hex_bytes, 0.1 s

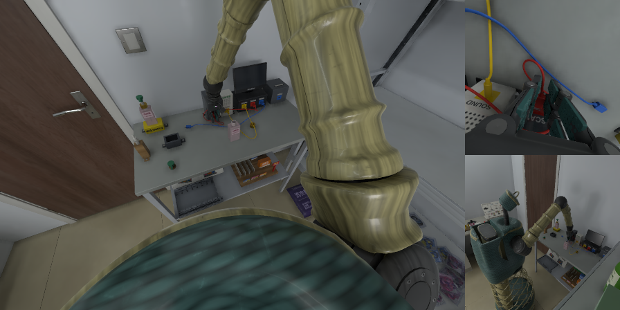R -105 566 714, -8 97 21, -92 0 -39, 16. Base. Head -20 52. Camera 614, 0 79 62, 100 0 0

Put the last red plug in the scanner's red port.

7D87FB8017F5857801FFF800800800800800
